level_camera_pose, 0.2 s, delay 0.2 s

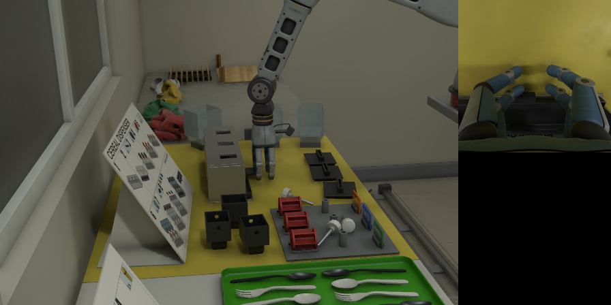R 77 625 1625, 0 100 0, 7 0 -100, 38, tips 18 -27 146, 18 27 146, -18 27 146, -18 -27 146. Base. Camera 649, -1 33 95, 100 4 0
R519656656500600500507500400038t500500500i500500500m500500500r500500500 B500500500

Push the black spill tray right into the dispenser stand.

R519656656500600500507500400039m500501500
